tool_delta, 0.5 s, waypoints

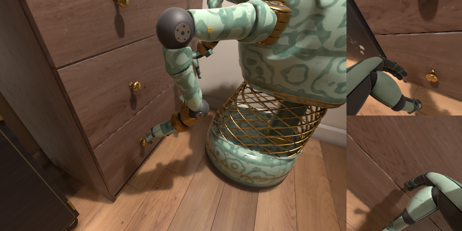R 73 304 706, 0 100 0, -88 0 47, 81, tips 13 -10 103, 18 89 104, 3 90 105. L -50 415 419, -15 90 42, 92 -3 39, 54, tips 13 -7 105, 18 -72 105, 4 -75 105. Camera 705, 0 61 79, 100 0 0

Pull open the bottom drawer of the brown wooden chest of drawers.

R500500500500500500500 L531482547524517460492t500498500i500503500m500504500
